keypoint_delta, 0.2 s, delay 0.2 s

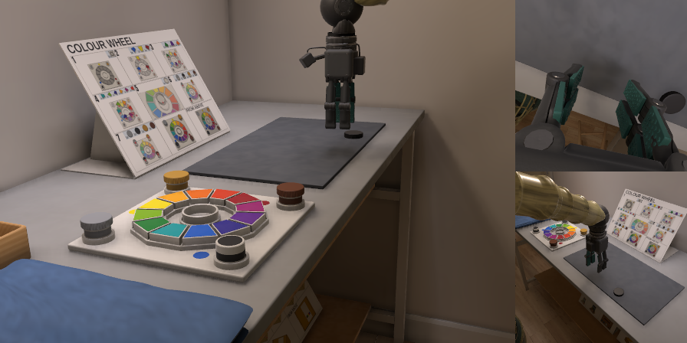R 169 259 1193, 0 100 -1, 29 1 96, 56. Camera 343, -1 30 95, 100 3 0

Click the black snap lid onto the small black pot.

R539509604510500499492499504
